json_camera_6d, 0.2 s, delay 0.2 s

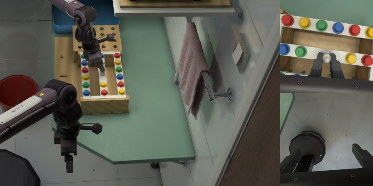R -225 195 1460, -9 65 76, 10 76 -64, 110. L -165 -113 1968, 25 58 78, 18 76 -62, 15. Base. Camera 2317, 9 -65 -76
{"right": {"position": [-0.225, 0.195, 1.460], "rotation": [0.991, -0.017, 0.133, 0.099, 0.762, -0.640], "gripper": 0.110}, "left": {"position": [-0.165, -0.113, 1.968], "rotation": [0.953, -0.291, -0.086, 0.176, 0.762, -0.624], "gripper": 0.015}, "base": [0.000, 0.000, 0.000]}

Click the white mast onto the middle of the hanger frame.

{"right": {"position": [-0.226, 0.195, 1.460], "rotation": [0.991, -0.018, 0.133, 0.100, 0.762, -0.640], "gripper": 0.110}, "left": {"position": [-0.165, -0.111, 1.971], "rotation": [0.953, -0.290, -0.087, 0.175, 0.762, -0.624], "gripper": 0.041}, "base": [0.000, 0.000, 0.000]}
